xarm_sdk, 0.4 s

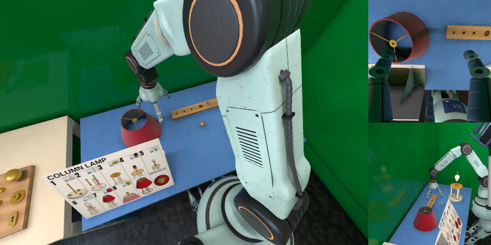R 437 191 252, -1 0 -100, -45 -89 1, 142, tips 0 -82 147, 71 41 147, -71 41 147. Base. Head -18 61. Camera 35 189 793, 46 -15 -87, -31 -95 0
arm.set_servo_cartesian([436.5, 190.9, 252.2, 179.6, 0.6, -26.6])
arm.set_gripper_position(850)
arm.move_thumb(0.0, -82.3, 146.7)
arm.move_index(70.9, 41.4, 146.8)
arm.move_middle(-70.9, 41.3, 146.7)
base.move(0.0, 0.0, 0.0)
head.move(-18.3, 60.7)

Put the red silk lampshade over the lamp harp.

arm.set_servo_cartesian([470.0, 287.3, 208.7, 180.2, 0.4, -26.7])
arm.move_thumb(0.0, -81.9, 146.4)
arm.move_index(70.8, 41.4, 146.9)
arm.move_middle(-70.8, 41.3, 146.8)
base.move(-0.1, 0.0, 0.0)
head.move(-18.1, 60.7)
